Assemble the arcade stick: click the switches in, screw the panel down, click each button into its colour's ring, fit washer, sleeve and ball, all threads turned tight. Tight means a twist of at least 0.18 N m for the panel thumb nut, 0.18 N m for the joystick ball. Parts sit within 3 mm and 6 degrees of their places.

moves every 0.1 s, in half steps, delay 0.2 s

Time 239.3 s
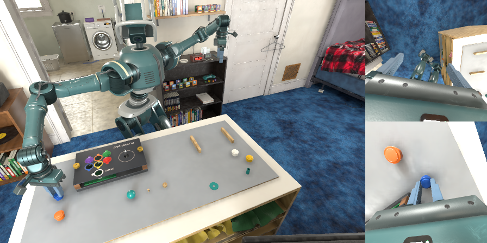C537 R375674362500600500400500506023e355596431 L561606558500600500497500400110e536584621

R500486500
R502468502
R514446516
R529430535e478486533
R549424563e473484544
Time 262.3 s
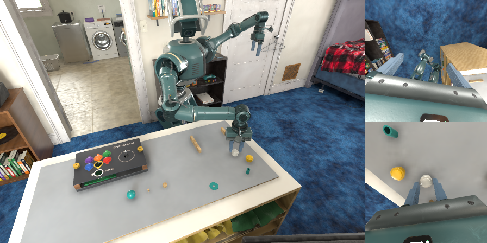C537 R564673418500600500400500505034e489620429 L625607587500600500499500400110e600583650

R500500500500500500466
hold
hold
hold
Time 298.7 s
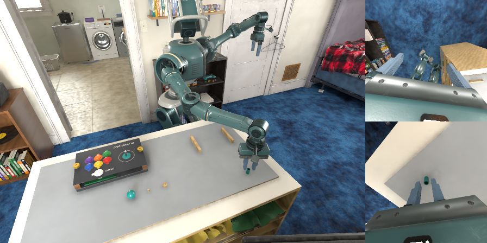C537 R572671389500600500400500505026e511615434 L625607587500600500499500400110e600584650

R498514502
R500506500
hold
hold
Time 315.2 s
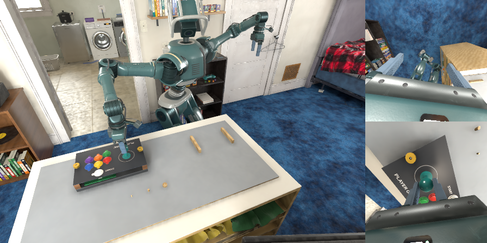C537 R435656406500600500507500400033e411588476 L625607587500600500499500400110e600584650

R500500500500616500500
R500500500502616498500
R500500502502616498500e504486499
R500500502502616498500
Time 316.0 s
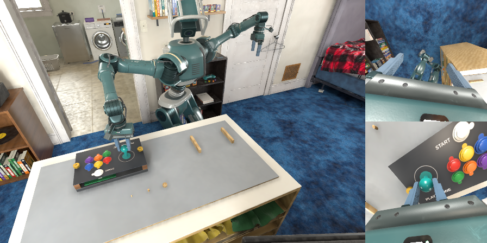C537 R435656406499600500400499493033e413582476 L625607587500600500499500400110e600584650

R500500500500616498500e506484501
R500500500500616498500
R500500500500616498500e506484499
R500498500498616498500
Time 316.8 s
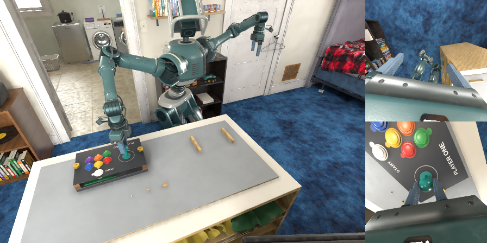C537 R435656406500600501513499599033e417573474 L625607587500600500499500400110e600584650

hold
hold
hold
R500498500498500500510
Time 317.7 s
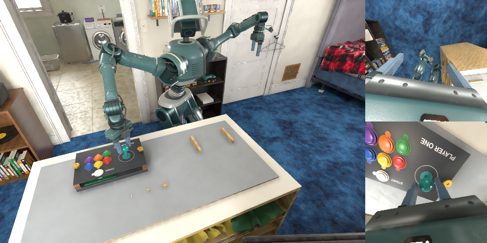C537 R435656406500600500551500586043e419570473 L625607587500600500499500400110e600584650

R500500500500400502500e485526505
R500500500500388502500
R502500502500386500500
R500500502500386500500
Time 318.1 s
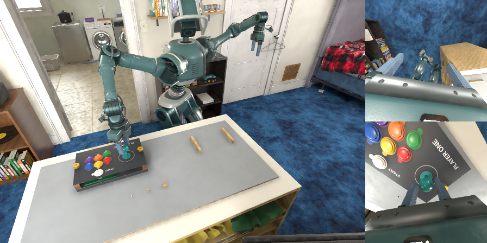C537 R435656406500600500512500599043e417573474 L625607587500600500499500400110e600584650

R500500500500386502500e489524504
R500502500500388502500
R500502500500388500500
R500500500500386500500e491522504
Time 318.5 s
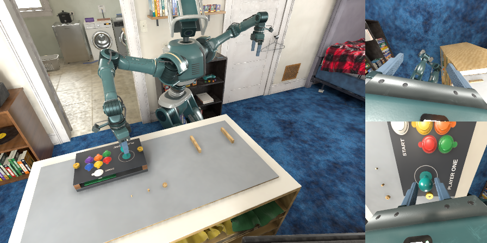C537 R435656406500600500436500576043e415578475 L625607587500600500499500400110e600584650

R500498500498386500500
R500500500498386500500
R498500500500388502500
R500500500500388502500e496516499
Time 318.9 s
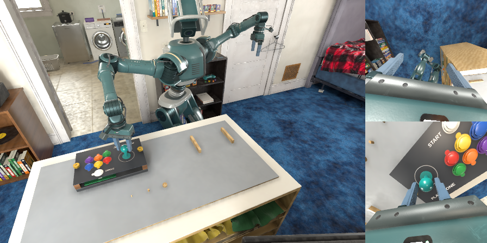C537 R435656406500600500400500505043e413582476 L625607587500600500499500400110e600584650

R500500500500386500500
R500500500500386500500e493522505
R500500500498386502500
R502500500498386500500
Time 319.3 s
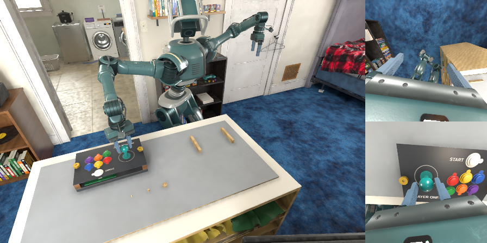C537 R435656406500600500428500431043e412585476 L625607587500600500499500400110e600584650

R500500500500388500500
R500500500500388502500e498512498
R500500500500386502500
R500500500500386500500e495518503
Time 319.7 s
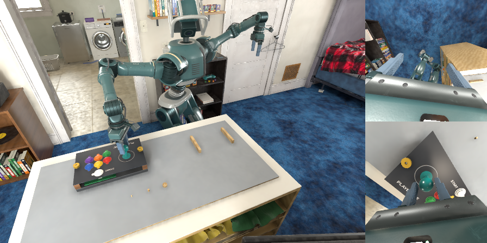C537 R435656406500600500491500400043e411588477 L625607587500600500499500400110e600584650

R498500500500386500500
R500502500500386502500
R500502500500412502500
R500500500500456500500
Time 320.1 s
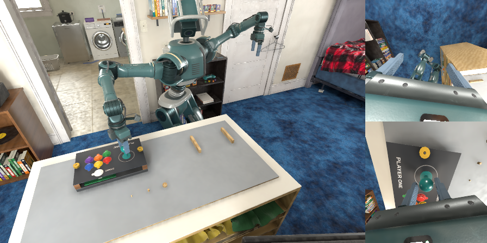C537 R435656406500600500574500433043e410591477 L625607587500600500499500400110e600584650

R500498500500488500500
hold
R500500500500500500460
R500500500500500500460
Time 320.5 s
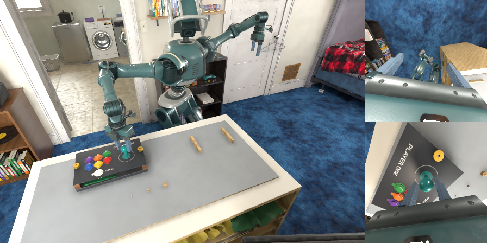C537 R435656406500600500594500467043e410591477 L625607587500600500499500400110e600584650

R500500500500500500460
R500500500500500500466
hold
hold
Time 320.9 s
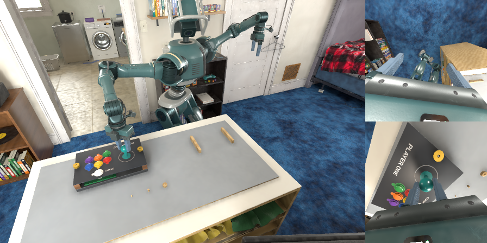C537 R435656406500600500595500467033e410591477 L625607587500600500499500400110e600584650

R500500500500526500500e500502498
R500500500500570500500
R500500500500602498500e500498502
R500500500500614498500
R500500500500616498500
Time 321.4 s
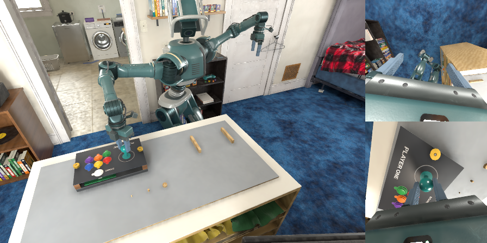C537 R435656406500600500585500447033e411591477 L625607587500600500499500400110e600584650

R500500500500616498500e502490498
R500500500500616498500
R500500500500616498500
R500500500500616500500e502490500
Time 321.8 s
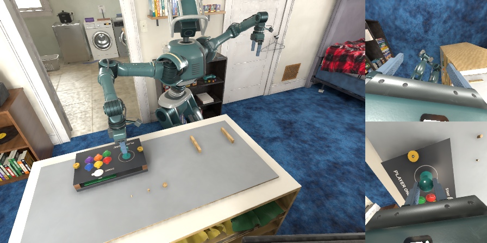C537 R435656406500600500519500402033e411589477 L625607587500600500499500400110e600584650

R500500500502616500500
R500500500502616498500
R500500500500616498500e504484499
R500500502500616498500
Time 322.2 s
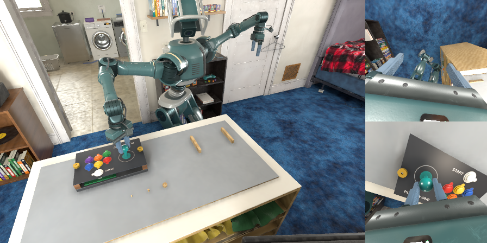C537 R435656406500600499440499420033e412586476 L625607587500600500499500400110e600584650

R500500502500616498500e504488499
R500500502501616496500
R500500500501616496500
R500500500501616496500e507484497
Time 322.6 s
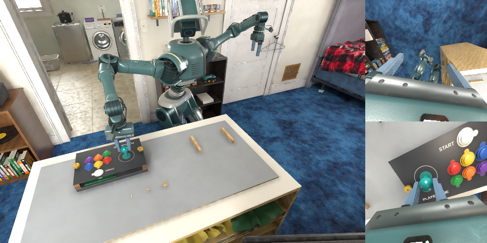C537 R435656406499600499402499481033e413583476 L625607587500600500499500400110e600584650

R500500500500616498500
R500500500500616498500e506484499
R500500500500616498500
R500500500498616498500
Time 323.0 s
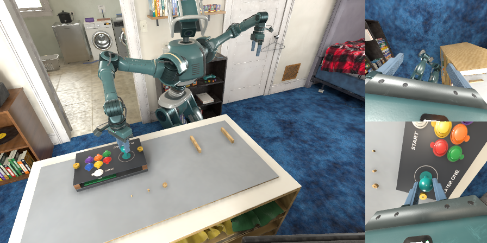C537 R435656406499600500427499568033e415579475 L625607587500600500499500400110e600584650

R500500500498616498500e509480497
R500500500500616500500
R500500500500616500500
R500500500500592500500e511482498
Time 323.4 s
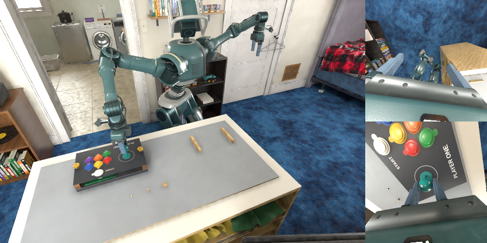C537 R435656406500600500491500600033e417574474 L625607587500600500499500400110e600584650

R500500500500546500500
hold
hold
R500500500500500500500
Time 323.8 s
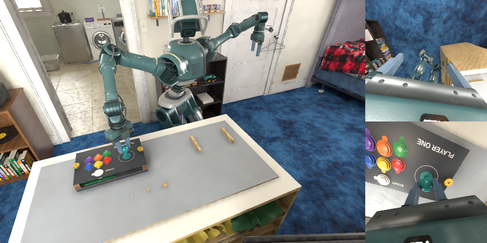C537 R435656406500600500559500581033e419571473 L625607587500600500499500400110e600584650

hold
R500500500500500500510
hold
hold
hold
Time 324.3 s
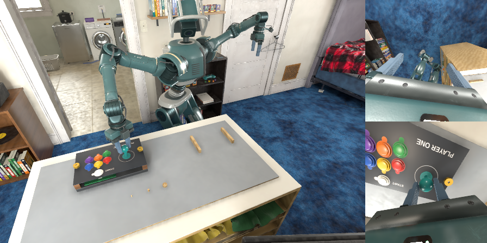C537 R435656406500600500560500580042e419571473 L625607587500600500499500400110e600584650

R500500500500476500500
R500500500500430500500
R500500500500398500500
R500500500500386500500e484526507
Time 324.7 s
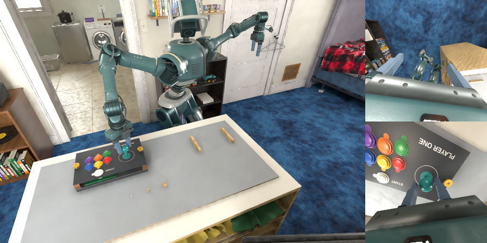C537 R435656406500600500549500587043e418571473 L625607587500600500499500400110e600584650

R500500500500384500500
R500500500498384500500
R500500500498384502500e489524506
R500500500500384502500
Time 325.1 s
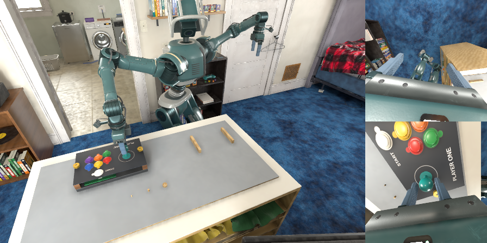C537 R435656406500600500470500595043e416576474 L625607587500600500499500400110e600584650

R500502500500384502500
R500500500500384500500e491520504
R500500502500384500500
R500500500500386500500
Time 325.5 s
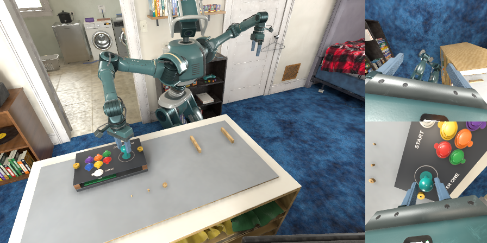C537 R435656406500600500409500541043e414580475 L625607587500600500499500400110e600584650

R500500500498386502500e493518503
R500500498498384500500
R500500500500384500500
R500500500500384502500e496516501
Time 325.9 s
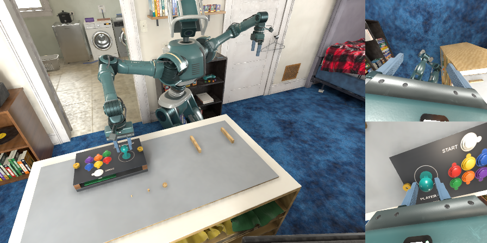C537 R435656406500600500408500461043e412584476 L625607587500600500499500400110e600584650

R500500500500384502500
R500500500500384500500
R500500500500384500500e495516503
R500500500500384500500
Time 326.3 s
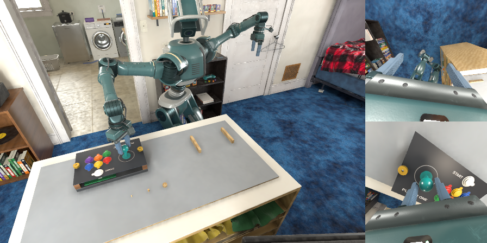C537 R435656406500600500468500405043e411587476 L625607587500600500499500400110e600584650

R500502500500384500500
R500502500498384502500
R500500500498384502500e498512502
R500498500500384500500
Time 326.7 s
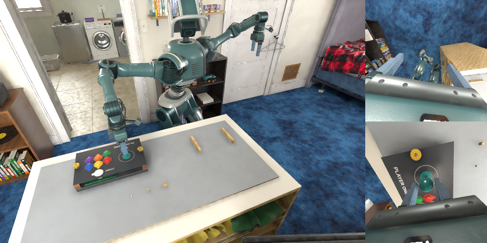C537 R435656406500600500549500413043e411590477 L625607587500600500499500400110e600584650

R500500500500410500500
R500500500500454500500
hold
hold
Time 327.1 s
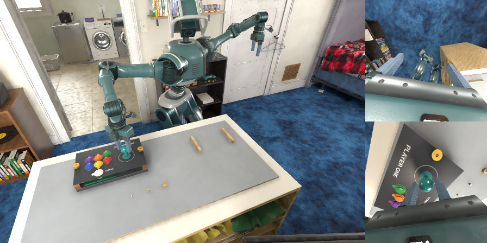C537 R435656406500600500594500466043e410591477 L625607587500600500499500400110e600584650

R500500500500500500460
R500500500500500500460
R500500500500500500462
hold
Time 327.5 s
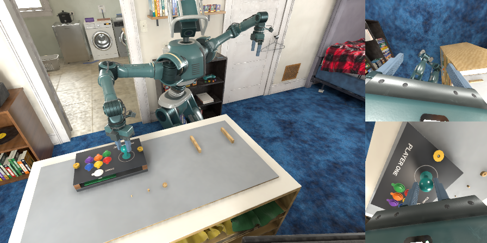C537 R435656406500600500595500468034e410591477 L625607587500600500499500400110e600584650

R500500500500526500500e500502498
R500500500500570500500
R500500500500602500500e500496500
R500500500500614500500
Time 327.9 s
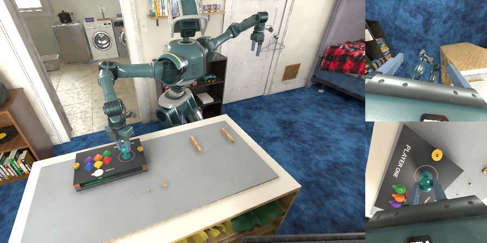C537 R435656406500600500590500455033e410592477 L625607587500600500499500400110e600584650

R500500500502616498500
R500500500502616498500e502490500
R500500500500616498500
R500500500500616498500
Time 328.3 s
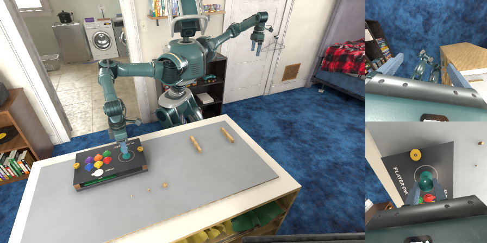C537 R435656406500600500529500404033e411589477 L625607587500600500499500400110e600584650

R500500500502616498500e502492498
R500500500502616498500
R500500500500616498500
R500500500500616498500e504486499
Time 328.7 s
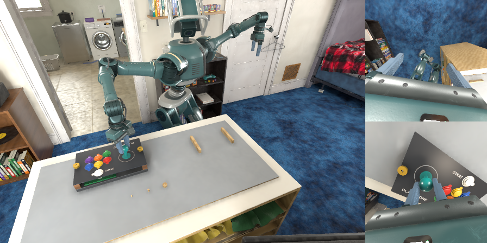C537 R435656406500600499449499414033e411587476 L625607587500600500499500400110e600584650

R500500500501616496500
R500500500501616496500
R500500500501616496500e504486499
R500500500501618496500
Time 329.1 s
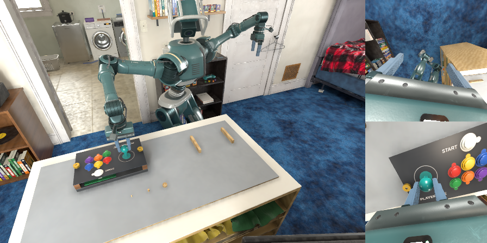C537 R435656406499600500404499470033e412584476 L625607587500600500499500400110e600584650

R500500500501616496500e504488501
R500500500499616496500
R500500500499616496500e504486501
R500500500499616496500
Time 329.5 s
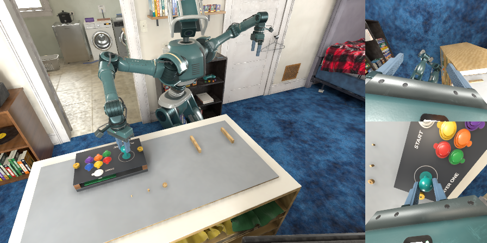C537 R435657406499600501420499560033e414580475 L625607587500600500499500400110e600584650

R500500500496616497500
R500500500498616500500e508480501
R500500500498616500500
R500500500498616500500
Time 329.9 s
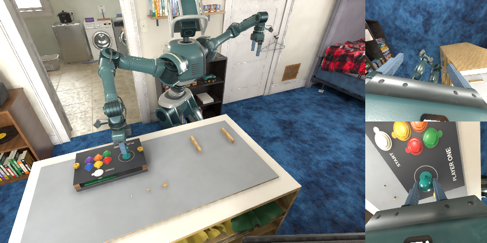C537 R435657406500600501481499598033e416576474 L625607587500600500499500400110e600584650

R500500500498590500500e508482499
R500500500498546500500
hold
hold
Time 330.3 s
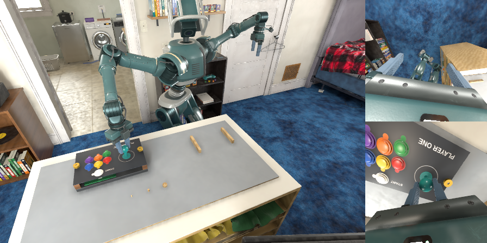C537 R435657406500600501558499581033e418572473 L625607587500600500499500400110e600584650

R500500500498500500510
hold
hold
hold
hold
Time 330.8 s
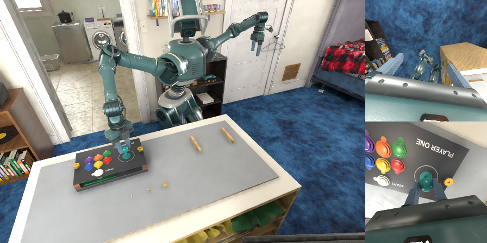C537 R435657406501600501560499580033e418572473 L625607587500600500499500400110e600584650

hold
R500500500500492502500
R500500500500454502500
R500500500500414500500
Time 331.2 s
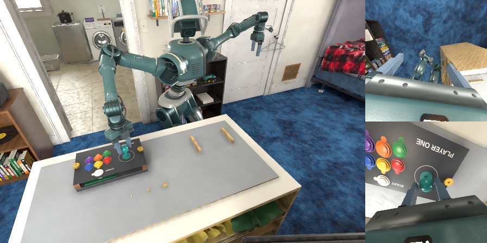C537 R435657406500600500559500580043e418572473 L625607587500600500499500400110e600584650

R500500500500394500500e484526507
R500500500500390500500
R500500500500388500500
R500500500498388502500e491520504
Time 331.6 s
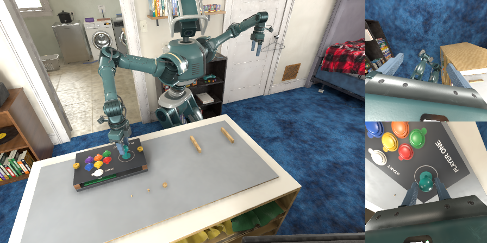C537 R435656406500600500503500600043e416575474 L625607587500600500499500400110e600584650

R500500500498390502500
R500500500500390502500
R500500500500388500500e491522503
R500500500500388500500
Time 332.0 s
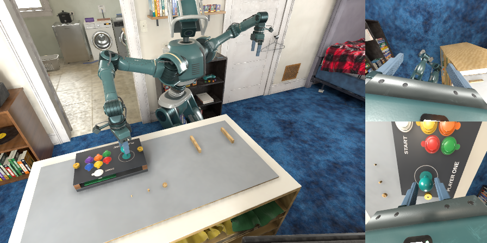C537 R435656406500600500430500572043e414579475 L625607587500600500499500400110e600584650

R498500500500390500500
R500500500500390502500e493518503
R500500500498388502500
R500500500500388500500
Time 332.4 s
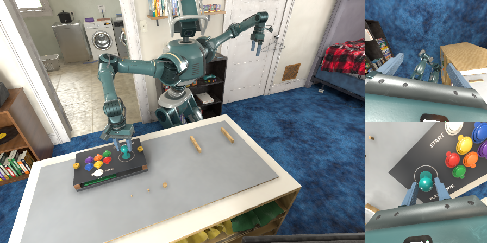C537 R435656406500600500400500509043e413582476 L625607587500600500499500400110e600584650

R498500500500390500500e496516501
R500500500500390500500
R500500500500388500500
R500500500500388502500e495516503
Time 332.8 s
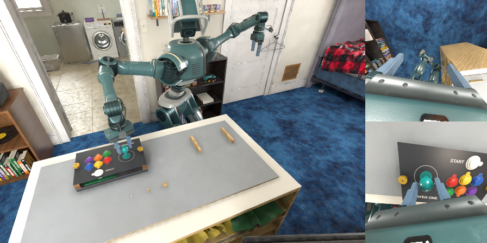C537 R435656406500600500424500435043e412586476 L625607587500600500499500400110e600584650

R500500500498388500500
R502502500500388500500
R500500500500390502500
R500500500500396502500e498512500
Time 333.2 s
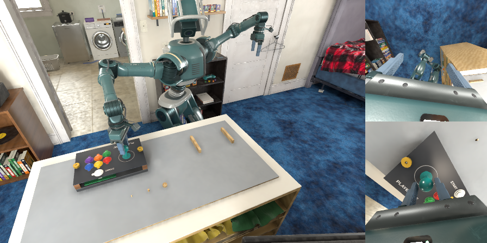C537 R435656406501600500505500400043e411589477 L625607587500600500499500400110e600584650

R500500500500434500500
R500500500500474500500
R500500500
R500500500500500500460
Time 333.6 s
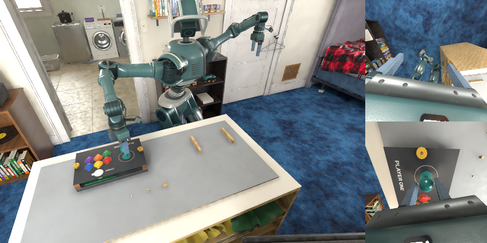C537 R435657406500600500559500420043e411591477 L625607587500600500499500400110e600584650

R500500500500502500460
R500500500500500500460
R500500500500500500466
R500500500500508500500
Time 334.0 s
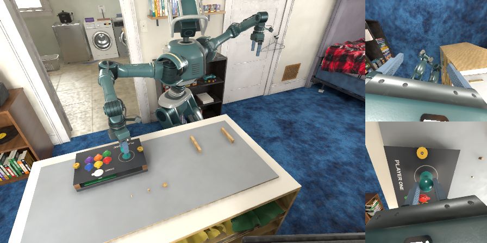C537 R435657406500600500560500420034e411591477 L625607587500600500499500400110e600584650

R500500500500548500500
R500500500500588498500
R500500500500610498500e502490498
R500500500500616498500
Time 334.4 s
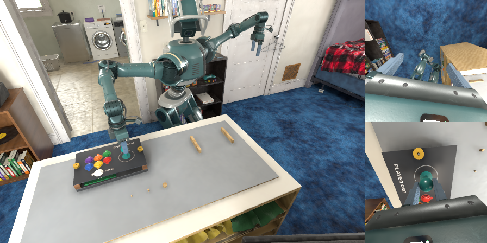C537 R435657406500600500541500409033e411590477 L625607587500600500499500400110e600584650

R500500500500616498500e502492498
R500500500500616498500
R500500500502616498500e502492498
R500500500502616498500
